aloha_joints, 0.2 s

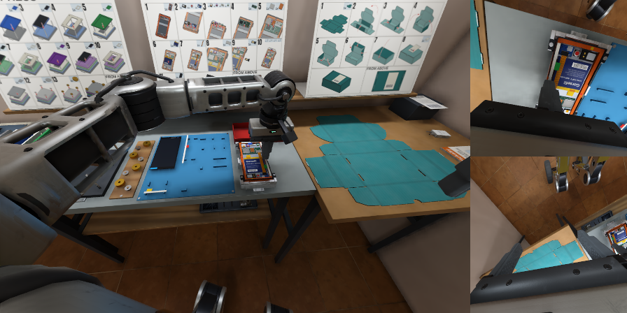R joints 122 69 -86 126 -60 109 -117, 295 -260 246, 0 0 -100, 0 100 0, 110. L joints 85 13 -88 74 -95 89 -98, 499 25 46, 0 0 -100, -34 94 0, 0. Torso joints 354. Base. Head 15 45. Camera 119 21 407, 68 18 -71, 26 -97 0
[1.486, 0.221, -1.544, 1.295, -1.658, 1.556, -1.717, 0.00, 2.122, 1.198, -1.508, 2.203, -1.047, 1.900, -2.041, 1.00, 0.354, 0.000, 0.000, 0.000, 0.261, 0.786]

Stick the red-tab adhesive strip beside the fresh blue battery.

[1.480, 0.219, -1.547, 1.291, -1.662, 1.549, -1.720, 0.00, 2.121, 1.197, -1.508, 2.201, -1.048, 1.900, -2.042, 1.00, 0.354, 0.000, 0.000, 0.000, 0.262, 0.786]
